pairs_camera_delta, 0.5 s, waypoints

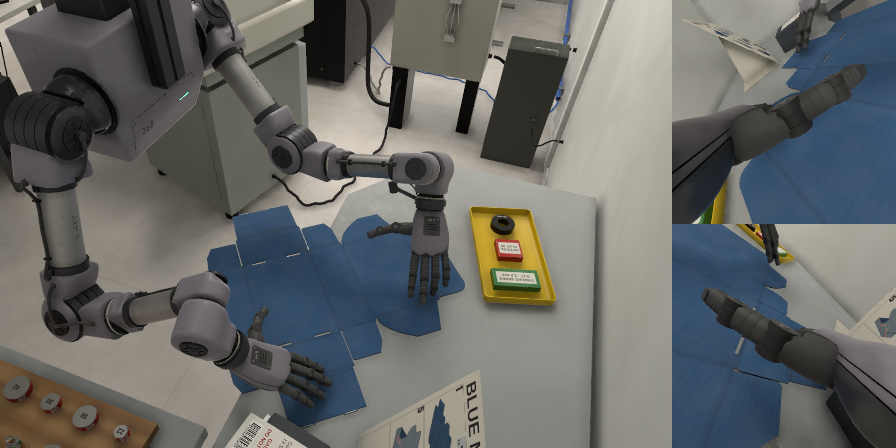R -122 292 953, -7 69 72, 100 4 6, 96, tips 120 30 46, 30 139 102, 5 153 102, -20 141 102, -44 122 85. L 178 94 1139, 0 70 71, 9 -71 70, 96, tips 120 -30 46, 30 -139 102, 5 -154 102, -18 -121 111, -42 -111 93. Base. Camera 1695, 1 -70 -71

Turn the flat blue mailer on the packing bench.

R: position x=-11 y=+39 z=+9 rotation rx=+0.0 ry=+0.3 rz=+0.4 grip=-1 thumb thumb_x=+0 thumb_y=+0 thumb_z=+0 index index_x=-1 index_y=-1 index_z=+1 middle middle_x=+0 middle_y=-2 middle_z=+2 ring ring_x=+0 ring_y=-1 ring_z=+1 little little_x=+0 little_y=-1 little_z=+0 | L: position x=-8 y=+40 z=+7 rotation rx=+0.0 ry=+0.3 rz=+0.4 thumb thumb_x=+0 thumb_y=+0 thumb_z=+1 index index_x=+0 index_y=+0 index_z=+0 middle middle_x=+0 middle_y=+0 middle_z=-1 ring ring_x=+0 ring_y=-6 ring_z=-2 little little_x=-2 little_y=-6 little_z=-3 | base forward=+0 left=+0 turn_left=+0.0
